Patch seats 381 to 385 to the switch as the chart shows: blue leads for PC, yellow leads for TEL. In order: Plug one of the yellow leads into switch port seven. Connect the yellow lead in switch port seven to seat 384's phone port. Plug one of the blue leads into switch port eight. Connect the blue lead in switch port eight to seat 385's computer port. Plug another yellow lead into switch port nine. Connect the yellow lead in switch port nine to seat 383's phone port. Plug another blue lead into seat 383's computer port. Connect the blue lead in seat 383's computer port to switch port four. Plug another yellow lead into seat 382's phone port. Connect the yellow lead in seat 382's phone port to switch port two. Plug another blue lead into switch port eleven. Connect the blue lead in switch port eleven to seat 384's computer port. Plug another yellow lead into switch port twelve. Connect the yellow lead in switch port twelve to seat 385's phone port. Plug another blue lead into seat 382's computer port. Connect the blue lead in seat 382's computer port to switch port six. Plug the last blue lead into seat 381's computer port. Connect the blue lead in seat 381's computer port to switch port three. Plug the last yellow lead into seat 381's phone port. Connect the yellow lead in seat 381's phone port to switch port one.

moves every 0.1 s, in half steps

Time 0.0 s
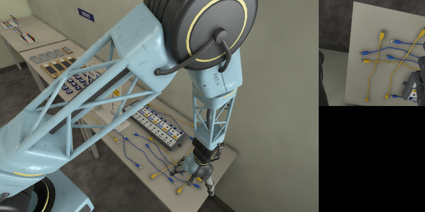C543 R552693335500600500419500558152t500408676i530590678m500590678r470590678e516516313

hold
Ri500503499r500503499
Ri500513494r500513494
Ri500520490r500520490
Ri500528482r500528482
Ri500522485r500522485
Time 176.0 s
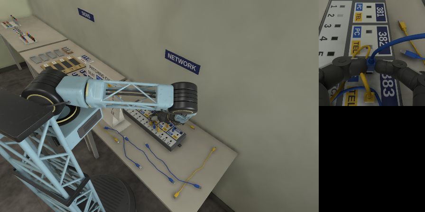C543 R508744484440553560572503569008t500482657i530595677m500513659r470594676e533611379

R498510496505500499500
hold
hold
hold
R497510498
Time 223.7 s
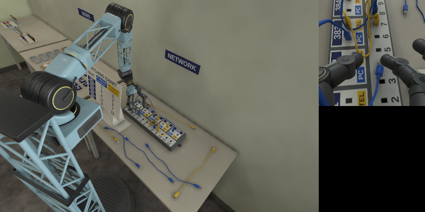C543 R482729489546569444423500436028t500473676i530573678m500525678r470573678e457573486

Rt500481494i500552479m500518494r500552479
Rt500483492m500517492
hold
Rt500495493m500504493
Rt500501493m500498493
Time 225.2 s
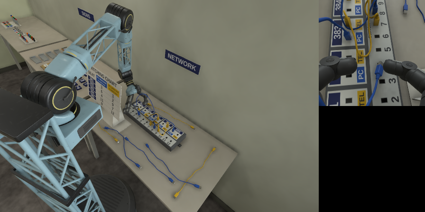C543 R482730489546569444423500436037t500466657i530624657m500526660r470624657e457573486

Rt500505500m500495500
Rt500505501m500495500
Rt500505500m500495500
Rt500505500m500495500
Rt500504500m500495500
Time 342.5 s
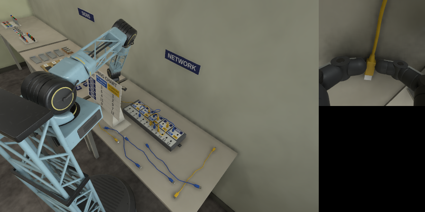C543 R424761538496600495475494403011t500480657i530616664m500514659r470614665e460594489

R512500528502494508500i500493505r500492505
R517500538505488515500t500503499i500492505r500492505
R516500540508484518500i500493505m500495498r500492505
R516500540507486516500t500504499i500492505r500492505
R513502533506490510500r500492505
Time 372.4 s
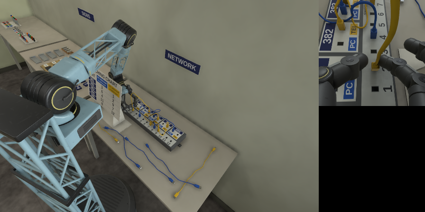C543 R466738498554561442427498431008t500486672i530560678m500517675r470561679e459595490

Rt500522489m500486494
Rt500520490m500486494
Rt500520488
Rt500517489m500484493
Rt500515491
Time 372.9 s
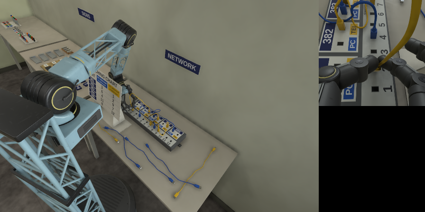C543 R466738498554561442427498431000t500501665i530560678m500516674r470562679e459595490

Rt500512492m500485494
Rm500486494
hold
hold
R507500500
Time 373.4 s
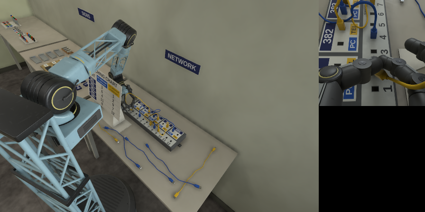C543 R466738498554561442427499431000t500504663i530560678m500518675r470562679e459595490

R513500498
hold
hold
R500500500
hold
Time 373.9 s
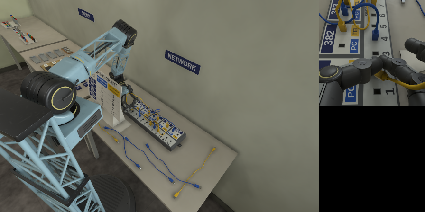C543 R468738498554561442427498431000t500504663i530560678m500518675r470562679e460595490

hold
R501492503503500502500
R500482504507502504500e516474488
R499470509511502509500e528458479
R497464512514502513500e534448474
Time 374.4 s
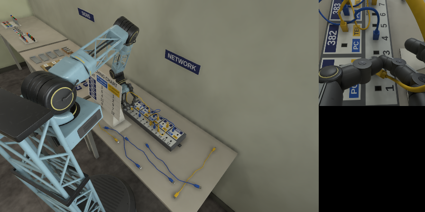C543 R468734500550567445427499432000t500504663i530560678m500518675r470562679e463590487

R497460517515502514500
R494462518517504515500
R497464517519504516500
R496464519518504517500
R499464518518504517500
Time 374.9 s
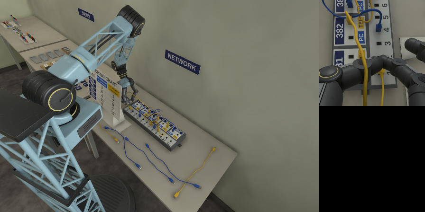C543 R466724505539581455425500434000t500504663i530560678m500518675r470562679e471575479

R498466520519506518500
R498466520520506517500e542456452
R498466520520504517500
R498472515515504514500
R499478513512504512500
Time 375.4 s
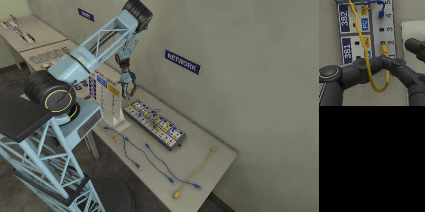C543 R465716510526591468422500437000t500504663i530560678m500518675r470562679e481563468

R499490506
R501496503
hold
R500500500
hold
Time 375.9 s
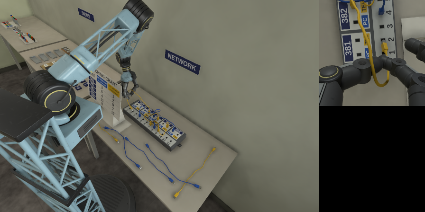C543 R465716510524592470422500438000t500504663i530560678m500518675r470562679e482562466

R501494503503500502500
R503484511509502505500
R506470522513506510500
R504458533515508514500
R504452541520508514500
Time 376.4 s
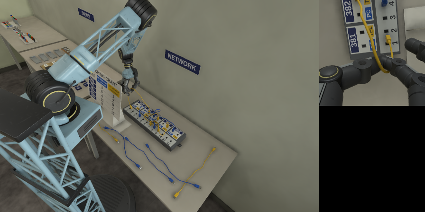C543 R466709516516596478419500441000t500504663i530560678m500518675r470562679e486558460

R501454547521508515500e533478455
R497462549521508515500
R494472554520508514500
R484484560518506513500
R473500558513504510500
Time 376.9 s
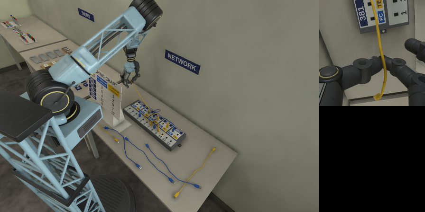C543 R463702530503600495415500447000t500505663i530560678m500518675r470562679e492555453

R469516554510502506500
R469530549507500504500
R472538544505500503500
R471544538503498502500
R469548533503498502500e487544534
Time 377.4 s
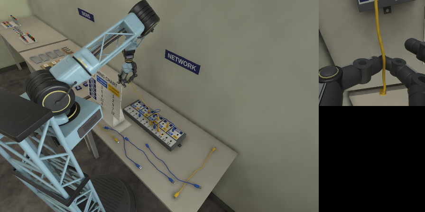C543 R456711542500600499416499446000t500505663i530560678m500518675r470562679e489564461

R469552526502496501500e488548532
R476556518e486546531
R479560513501496498500e485542530
R483562509e488546528
R487564506502498501500
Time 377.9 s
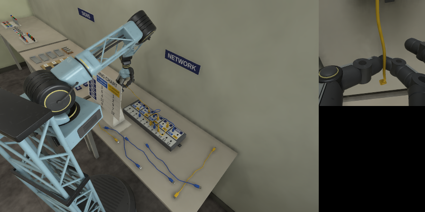C543 R450727546500600499417500444000t500505663i530560678m500518675r470562679e486577470

R493564500502498501500
R500564493
R503564490
R510566487
R512562488e504542505
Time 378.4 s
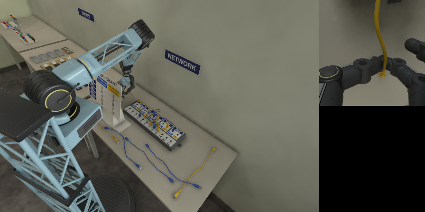C543 R451744545500600500418500443000t500505663i530560678m500518675r470562679e484588474

R513558486e504544505
R512550488e502536504
R508534491e501522503
R503518495e498510503
R502508497e499506502
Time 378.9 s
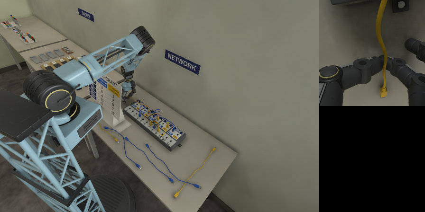C543 R452754542500600500418500443000t500505663i530560678m500518675r470562679e485596474

Re500500500
hold
hold
hold
R502500504t500478507i500547491m500522500r500546490
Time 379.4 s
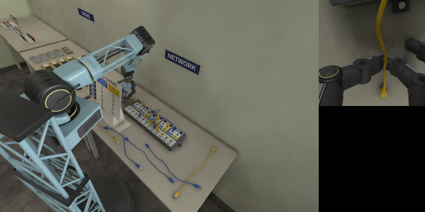C543 R453754542500600500418500443000t500505663i530561678m500518675r470563679e485596474

R504498505t500453504i500564479m500522494r500563478
R505498503t500457498m500517489r500554478
R505500503t500474491m500503487
R505500503t500494491m500495491
R503500502t500501494m500493495
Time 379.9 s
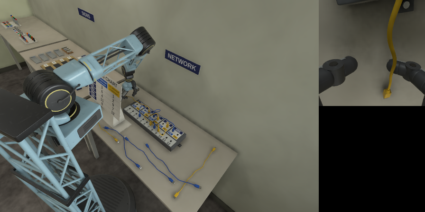C543 R454754543500600500418500443042t500467659i530624658m500532661r470624657e485597474

R502500501i500501499m500498498
Rt500501500m500497499
Rt500495506i500500501m500494498r500499500
Rt500499503i500501500m500498500r500500499
Rt500503500r500501499
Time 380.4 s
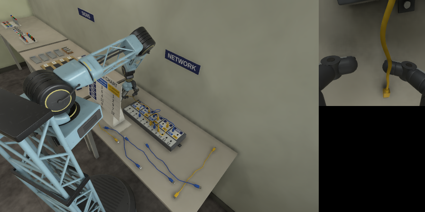C543 R454754543500600500418500443037t500466660i530624657m500527659r470623657e485597474

hold
hold
R498496496503500495500t500498499m500504500
R493494492505500491500t500493500m500508501
R485486489506500490500t500493501
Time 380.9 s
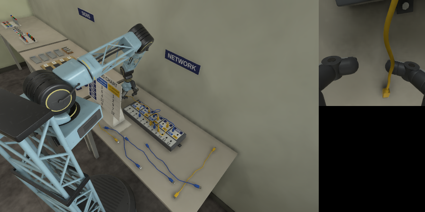C543 R453753542504600503418504443043t500466658i530625657m500532660r470625656e483594476

R484482488506500490500m500505501
R489476491505500491500m500502501
R492474493503500495500e487468502
R496474495e498476496
R498474496e500482496
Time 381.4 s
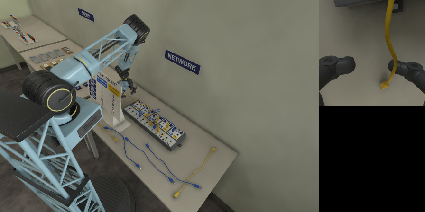C543 R451747541509599506418511444049t500463659i530625657m500535661r470625656e477584478

R497478498e500484496
R497484498e503490495
R498490499
hold
hold
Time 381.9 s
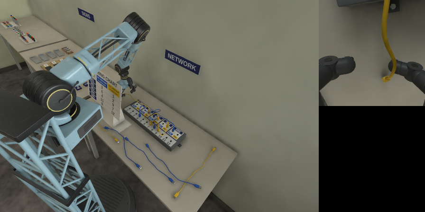C543 R450744540509599506418511444049t500463659i530625657m500535661r470625656e478581477

hold
hold
R503502502t500499501m500501501
R507504504497500501500t500495506m500504506
R509506508t500493510m500507511
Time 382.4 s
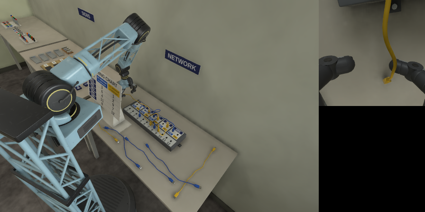C543 R451744541508600505418510443055t500460662i530625657m500538665r470625656e478582477

R511508509498500503500t500491514m500508514
R510510511t500490511m500509510
R511510509498500503500t500490507m500510506
R509508512498500503500t500491503m500510502
R512508512m500507501
